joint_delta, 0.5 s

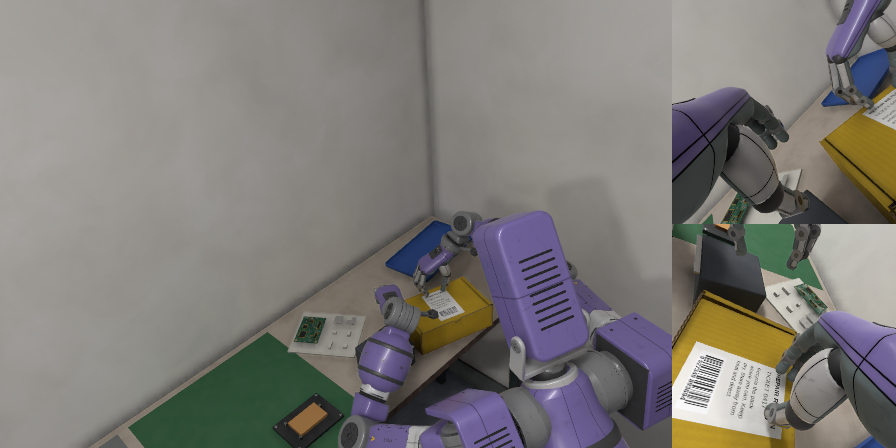R joints 117 16 -68 35 101 -78 -58, 684 -90 107, 0 0 -100, 27 96 0, 34, tips 15 22 124, 21 71 126, 4 71 126, -13 72 122. L joints 81 27 -38 112 21 -79 35, 625 75 148, 40 -9 -91, -89 20 -41, 60, tips 15 -9 125, 21 -84 126, 3 -84 125, -13 -84 122. Torso joints 346. Base. Camera -547 608 1291, 79 -28 -55, -41 -90 -13

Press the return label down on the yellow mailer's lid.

R500499500499500501501499t500500500i500500500m499500500r500500500 L494553540478587559434501t500500500i500500500m500500500r500500500 B500500500
